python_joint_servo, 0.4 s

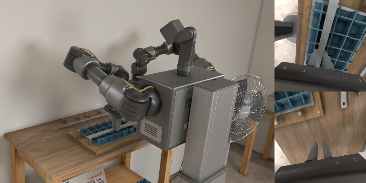R joints 111 26 -118 103 -68 14 75, 527 -215 100, 0 0 -100, 100 -1 0, 17. L joints 105 6 -109 121 -68 4 113, 392 55 64, 0 0 -100, 100 -1 0, 19. Torso joints 712. Base. Camera -739 1078 808, 66 -67 -33, -69 -72 8
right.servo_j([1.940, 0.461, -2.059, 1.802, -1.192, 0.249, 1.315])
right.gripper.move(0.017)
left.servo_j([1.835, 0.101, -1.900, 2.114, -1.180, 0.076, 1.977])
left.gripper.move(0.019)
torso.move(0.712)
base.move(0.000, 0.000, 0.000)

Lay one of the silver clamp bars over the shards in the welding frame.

left.servo_j([1.822, 0.098, -1.908, 2.108, -1.179, 0.061, 1.971])
left.gripper.move(0.000)
